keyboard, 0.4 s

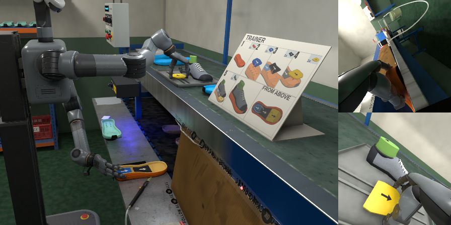R 63 337 1530, 0 100 1, 98 0 18, 48, tips 16 -1 123, 27 85 125, 6 44 74, -13 40 67. L -206 719 1239, 95 17 25, -27 11 96, 93, tips 22 -16 123, 29 -104 123, 6 -147 107, -21 -140 102. Base. Camera 751, 1 33 94, 100 -2 0

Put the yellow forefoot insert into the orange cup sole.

R> a4 r17 s3 x18 thumb 1 15 -1 index 0 -14 -2 middle 0 0 -4 ring 0 0 -5 L> x15
